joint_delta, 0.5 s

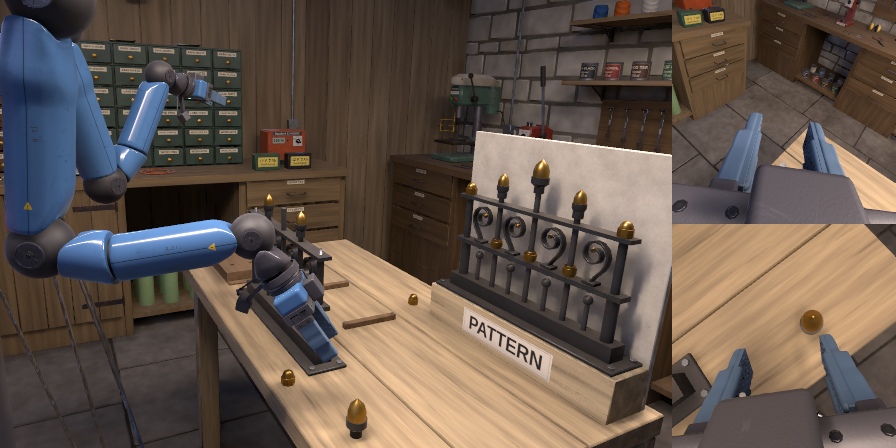R joints 20 -14 113 -5 -65 9, 448 -365 154, 51 -26 -82, -46 -89 0, 64. L joints 34 9 141 -1 -77 0, 493 496 525, 79 54 -29, 57 -82 0, 40. Torso joints 780. Base. Camera 76 -1082 573, 45 85 -25, 89 -46 3

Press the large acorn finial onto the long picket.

R577534381530582441500 L501500500500501500500 B500500500
